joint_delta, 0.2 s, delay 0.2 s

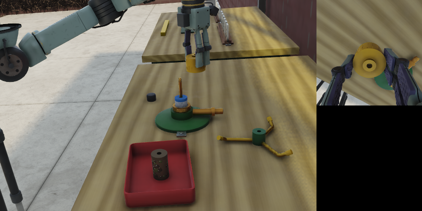R joints -11 108 79 70 76 106 -75, 755 -255 128, 0 0 -100, 22 -98 0, 55. Torso joints 548. Base. Camera 339 -1166 431, 28 87 -41, 94 -34 -8

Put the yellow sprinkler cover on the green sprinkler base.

R553557496460457531292488
